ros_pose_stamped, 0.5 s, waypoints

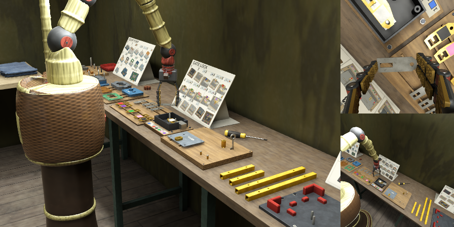R 559 161 88, -1 0 -100, -94 34 2, 79. Base. Camera -19 -1983 801, 25 91 -33, 96 -27 -1
pose: {position: {x: 0.5588, y: 0.1608, z: 0.0885}, orientation: {x: 0.573, y: -0.819, z: -0.006, w: 0.004}}
gripper: {position: 0.0785}
base: {forward: 0.0000, left: 0.0000, turn_left: 0.000}

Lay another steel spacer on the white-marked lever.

pose: {position: {x: 0.5549, y: 0.0848, z: 0.0860}, orientation: {x: 0.287, y: -0.958, z: -0.018, w: 0.008}}
gripper: {position: 0.0679}
base: {forward: 0.0001, left: -0.0001, turn_left: 0.000}
